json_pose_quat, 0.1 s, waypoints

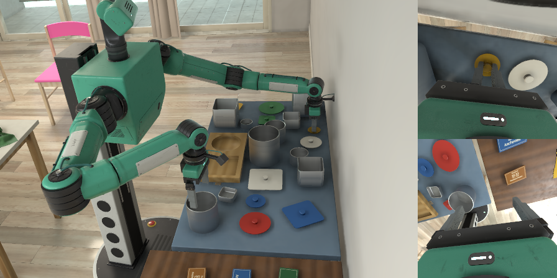R 436 -346 263, 0 0 -100, 0 -100 0, 110. L 716 466 21, 1 -1 -100, 9 -100 1, 18. Base. Camera 839 -1334 1131, -28 79 -54, 96 28 -9
{"right": {"position": [0.436, -0.346, 0.263], "rotation": [0.000, 1.000, 0.000, -0.001], "gripper": 0.110}, "left": {"position": [0.716, 0.466, 0.021], "rotation": [0.003, 0.999, 0.043, 0.005], "gripper": 0.018}, "base": [0.000, 0.000, 0.000]}

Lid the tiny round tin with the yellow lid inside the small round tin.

{"right": {"position": [0.436, -0.345, 0.263]}, "left": {"position": [0.710, 0.466, 0.056], "rotation": [-0.001, 0.999, 0.043, 0.003], "gripper": 0.000}}
